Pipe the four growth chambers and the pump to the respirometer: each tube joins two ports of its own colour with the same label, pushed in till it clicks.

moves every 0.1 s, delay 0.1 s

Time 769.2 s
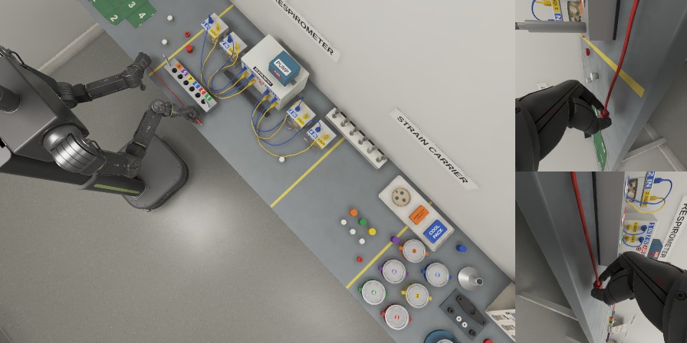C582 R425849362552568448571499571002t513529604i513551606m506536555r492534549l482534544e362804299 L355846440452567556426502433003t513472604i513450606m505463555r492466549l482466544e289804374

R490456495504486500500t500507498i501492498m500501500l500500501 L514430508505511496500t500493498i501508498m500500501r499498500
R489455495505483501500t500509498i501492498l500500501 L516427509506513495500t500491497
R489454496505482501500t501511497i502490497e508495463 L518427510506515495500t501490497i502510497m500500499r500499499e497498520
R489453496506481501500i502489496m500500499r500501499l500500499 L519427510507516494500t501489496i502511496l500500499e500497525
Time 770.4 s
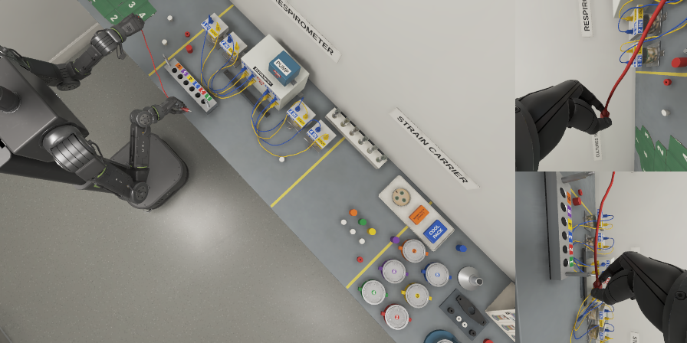C582 R418810362567574494524487596002t513529604i513551606m506537553r492536547l481535543e373798271 L374785450494560580406524475003t513472604i513450606m505462553r492463547l482465543e292800393

Rt499507498i501492498 Lt500493498i501507498
Rt500507498i501494498m499500501r500500501l501500501 Lt500494498i501506498m500500501r500501501l500501501
Rm499499502r500499502l501499502 Lm500500502r500501502
Ri501493498m500499503 Ll501501502
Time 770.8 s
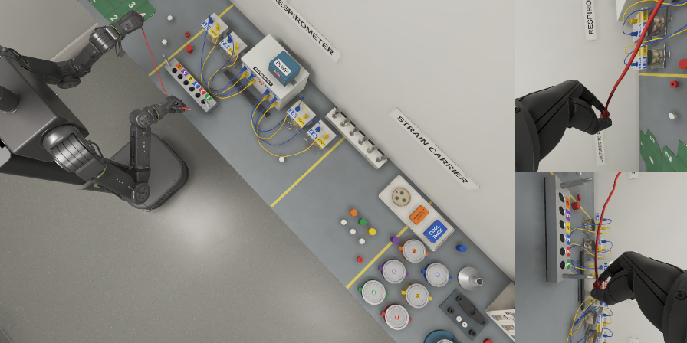C582 R418808363567574496521486597003t513529604i513551606m505538554r492536548l482535543e375797270 L375783450497559580406525478004t513473604i513450606m505463554r492464548l482465543e292799395

Rt500507498 Lm500500502
hold
B501498500
B505491500
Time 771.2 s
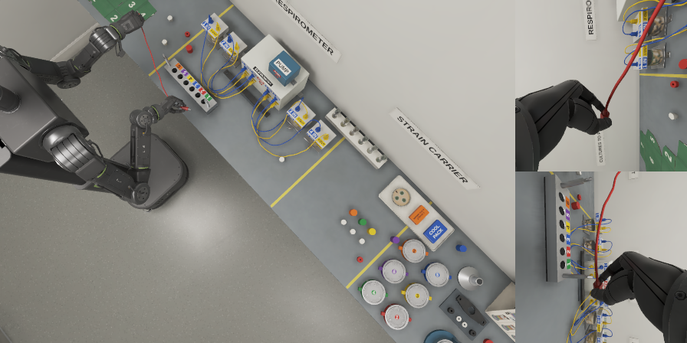C582 R418808363567574496521486597003t513529604i513552606m506537556r492535549l482534544e375797270 L375783450497559580406525478004t513473604i513450606m506463556r492464549l482466545e292799395

B510480500
B514470500
B519461500
B523453499
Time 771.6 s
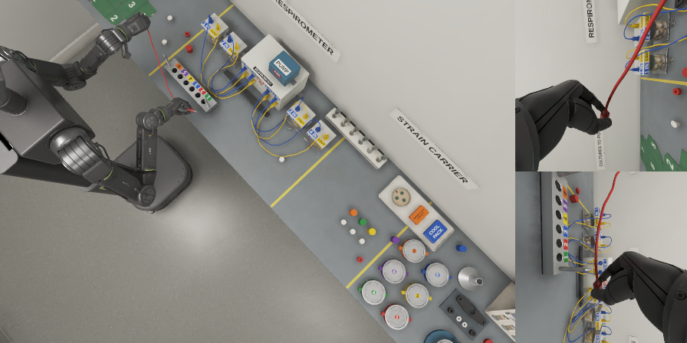C582 R427808360567574496521486597003t513529604i513552606m506537556r492535549l482534544e382797267 L384783447497559580406525478004t513473604i513450606m506463556r492464549l482466545e300799393

B526447499
B528442499
L499499499 B529439500
B530438500
